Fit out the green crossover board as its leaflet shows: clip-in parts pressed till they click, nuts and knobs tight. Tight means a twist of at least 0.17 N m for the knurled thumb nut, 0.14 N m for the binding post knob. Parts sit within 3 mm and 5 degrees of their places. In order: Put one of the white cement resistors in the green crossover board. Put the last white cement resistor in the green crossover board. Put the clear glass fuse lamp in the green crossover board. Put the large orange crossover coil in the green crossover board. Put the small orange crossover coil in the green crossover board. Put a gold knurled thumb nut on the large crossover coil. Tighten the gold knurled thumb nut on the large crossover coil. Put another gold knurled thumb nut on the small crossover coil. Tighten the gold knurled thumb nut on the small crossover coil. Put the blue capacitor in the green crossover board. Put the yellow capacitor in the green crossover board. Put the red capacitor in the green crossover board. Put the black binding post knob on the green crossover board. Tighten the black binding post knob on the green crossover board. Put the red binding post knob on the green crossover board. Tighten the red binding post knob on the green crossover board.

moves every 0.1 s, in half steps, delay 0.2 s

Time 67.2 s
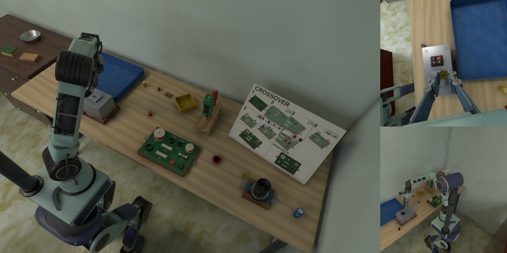C553 R381709466474596511537500593023e417610378

R564526446484508467500
R544524456486506473500
R528522468489506479500
R515512483
R504504495499500496500
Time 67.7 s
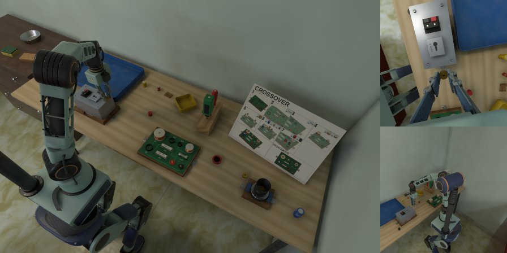C553 R396716453498600501543500590023e409606375

hold
hold
hold
B498496500
B496490500
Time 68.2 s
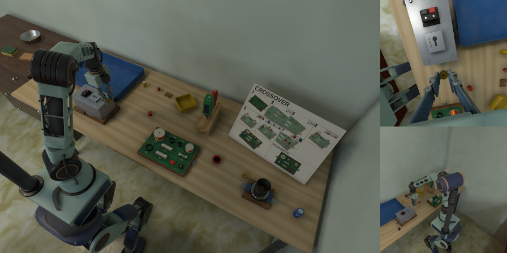C553 R396716452500600500543500590023e408606375

B493483500
B491477500
B489472500
B487469500
B486468500
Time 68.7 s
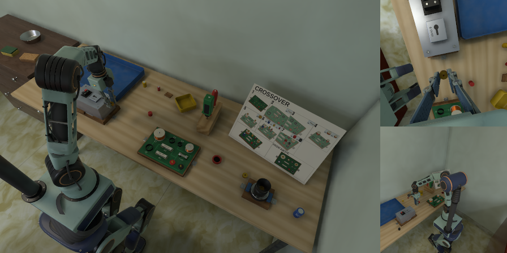C553 R403716444500600500543500590023e416606366

B487468500
B487469500
B489472500
B490477500
B493483500
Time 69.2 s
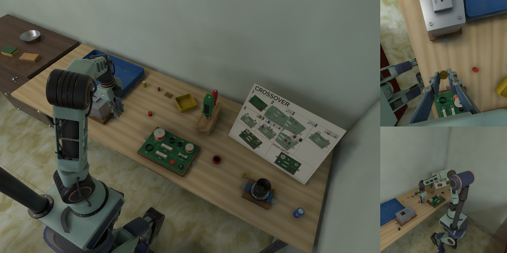C553 R415716429500600500543500590023e428606352

B496490500
R500500500499500498500
hold
R498500501
hold
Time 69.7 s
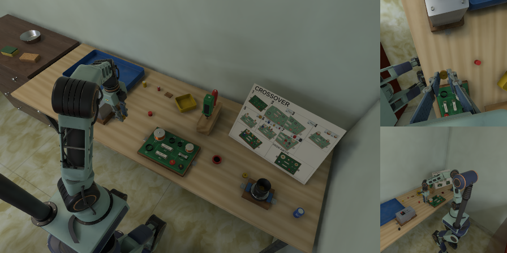C553 R419716425500600500543500590023e431606348

hold
R519504498500502500500
R541510494500504500500
R559520492500506500500
R574524491500508500500
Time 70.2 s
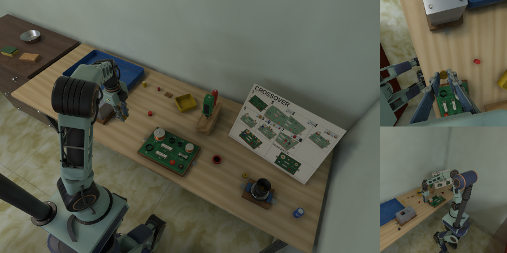C553 R423717425500600500544500590023e432606348

R584522488500510500500
R587516486502510499500
R589512484502510499500
R589512484499510498500
R582516485499508498500
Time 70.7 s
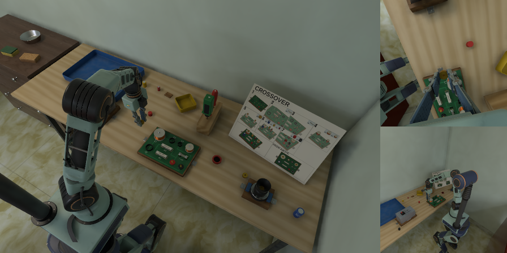C553 R446723422500600501552499585023e439608346

R570522486502508499500
R545526490
R524526494
R510516500499500498500
hold
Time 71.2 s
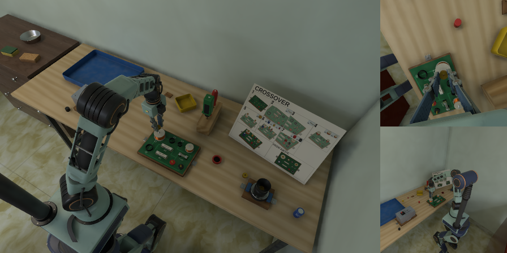C553 R462729419500600501557499582023e447611346

hold
hold
R495506494
R491512492501500502500
R494514495
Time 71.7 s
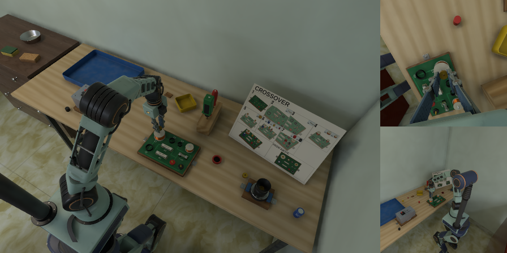C553 R462730419501600500557499582023e447611347

R499510498
R500510500
R500512500
R500512500
R500510500
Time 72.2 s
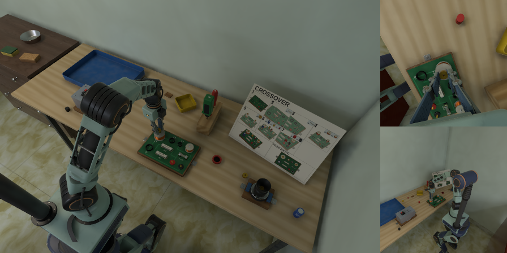C553 R461733418500600501557499582023e448612347

R500506500
hold
hold
R500502500500546500500
R500502500500590500500e484496512
R500502500500604500500
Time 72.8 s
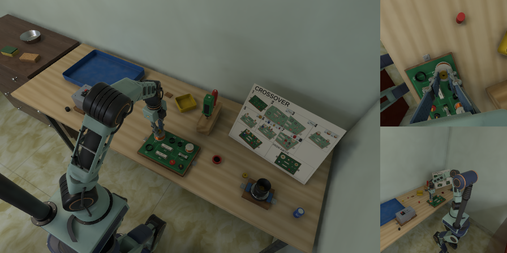C553 R461734418500600501561499579023e447612348

R500502500500604500500
R500502500500606500500
R500502500500606500500
R500502500500604500500
R500502500500606500500
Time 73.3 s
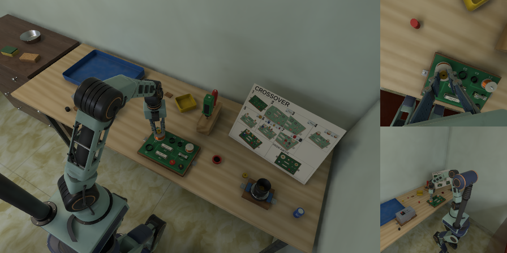C553 R461734418500600500600500502023e442611351

R500502500500606500500
R499502498502606499500
R499502498500606497500
R500502497500606500500
R500500497500606500500e488500507
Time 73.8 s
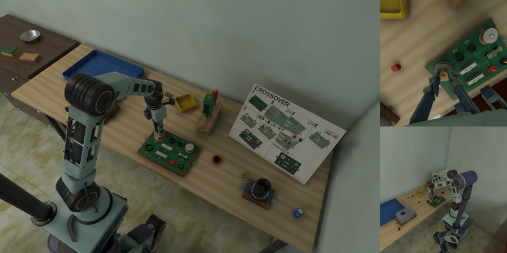C553 R461734418500600501547500412023e435609355

R500500497500606500500
R500500497500604500500
R500500497499604498500
R500500497499606498500
R500500497502606499500
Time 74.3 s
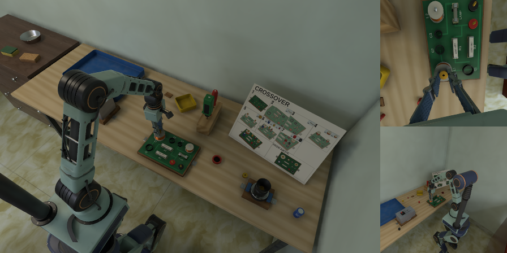C553 R461735418500600500450500413023e430609357

R500500497502608499500
R500500497499606498500
R499500498499606498500
R499500498499598498500
R499500498499560498500
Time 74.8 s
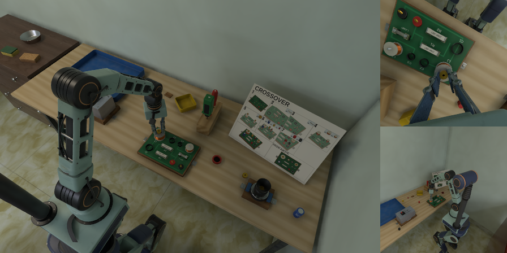C553 R461735418500600500400500497023e425609360

R500500497499522498500
hold
hold
R499500498500498500513
Re506498495
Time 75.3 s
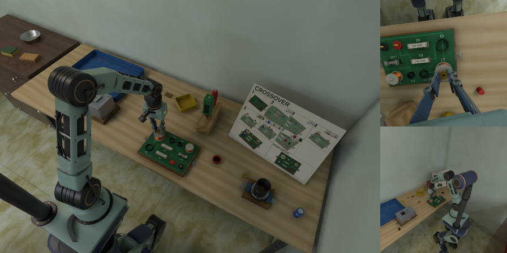C553 R461735418500600500406500534023e424610361

hold
hold
R500500500499492498500
R500500500499454498500
R500500500498416501500
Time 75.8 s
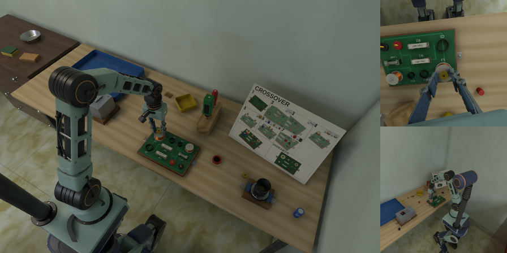C553 R461735418500600500406500533037e424609361

R500500500498398501500
R500500500500394500500
R500498500501394502500
R502500499498396501500
R500500500498394501500
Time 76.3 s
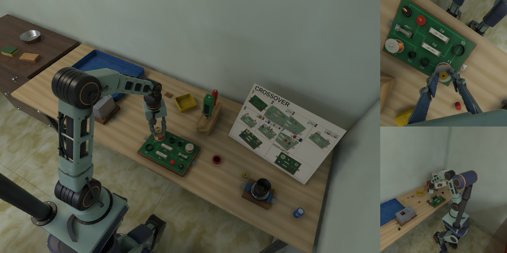C553 R461735418501600500412501452037e428609358

R498500501498394501500
R500500500498396501500
R500500500498398501500e523502487
R500500500501396502500
R502500499501394502500
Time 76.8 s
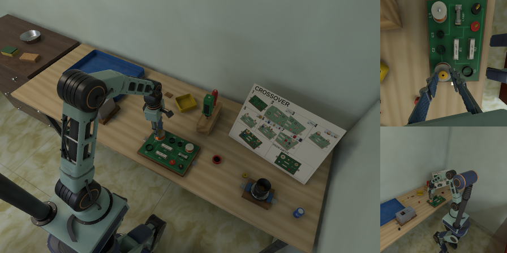C553 R461735418500600500494500400037e433609356

R500500500498396501500
R500502500498396501500
R500502500500396500500
R500500500500396500500
R500500500498396501500
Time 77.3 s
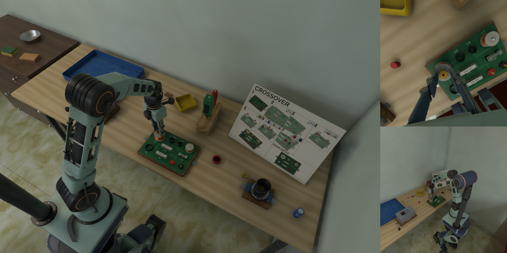C553 R461735418500600500581500442037e438610353

R503500500498396501500e527506486
R500500500500394500500
R500500500500394500500
R500500500500394500500
R501500502498394501500
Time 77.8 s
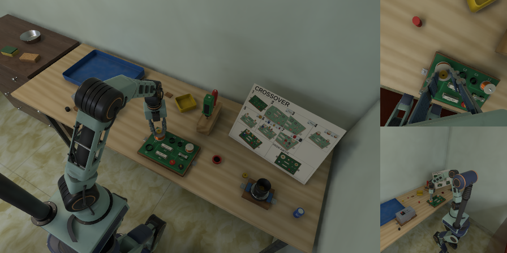C553 R461735418500600500596500527037e444611350

R500500500498394501500e535514486
R500500500500396500500
R500500500500396500500
R500500500500398500500
R500502500498394501500
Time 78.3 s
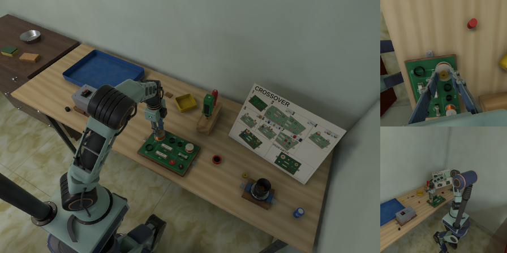C553 R461734418500600500517500598037e453615346

R500502500498402501500e539522485
R501500502500440500500
R500500500500480500500
hold
R500500500500500500464
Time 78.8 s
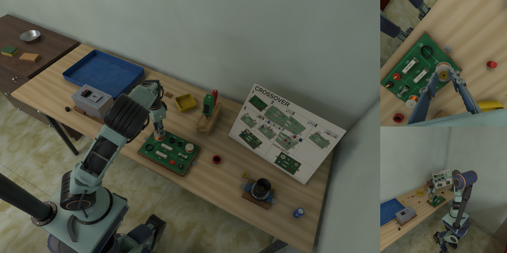C553 R461734418500600500445500583037e460618343

hold
hold
hold
hold
hold
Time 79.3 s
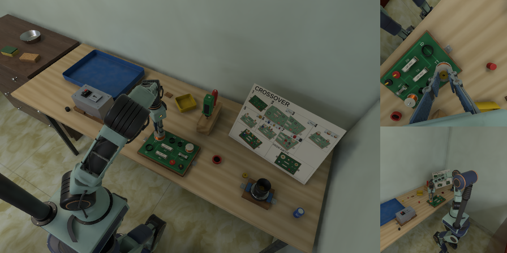C553 R461734418500600500443500582024e460618343

R502500499500508500500
R502500499500546500500
R502500499500586500500
R500500500502602499500
R500500500500604497500
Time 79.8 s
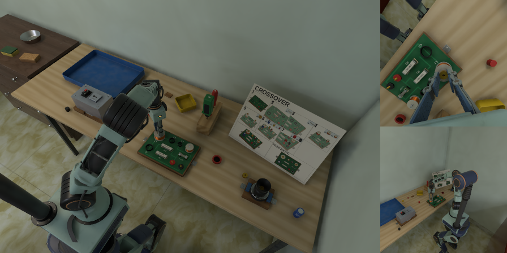C553 R461734418500600500465500594024e457617344

R500500500499606498500
R502500499500604500500
R502500499502606499500
R500500500500606497500
R500500500500606497500
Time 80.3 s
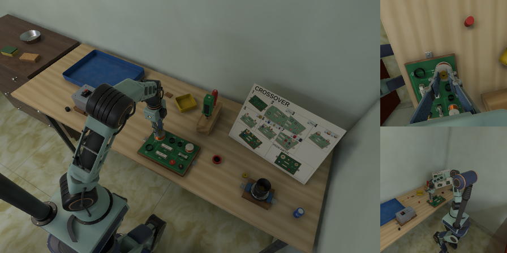C553 R461734418499600500560500580024e447613349

R500500500502606499500e480494510
R500500500502604499500
R500500500500604500500
R500500500500606500500
R500500500500606497500
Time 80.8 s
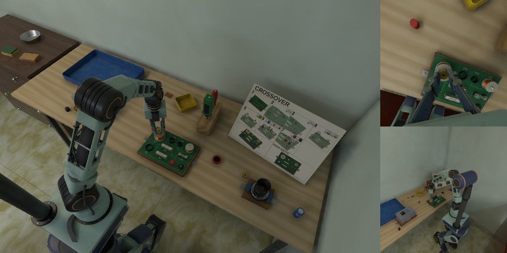C553 R461735418500600500600500492024e441611352

R500502500500604497500
R502502499500604500500
R502500499500606500500
R500500500500604497500
R500502500500606497500
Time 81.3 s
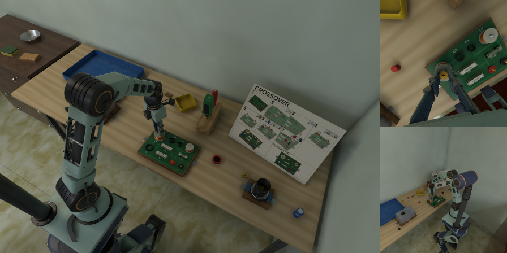C553 R461735418499600500546500411024e435610355

R500502500500606500500
R502502499500606500500e489500506
R500502500502604499500
R500502500502604499500
R500502500500606497500
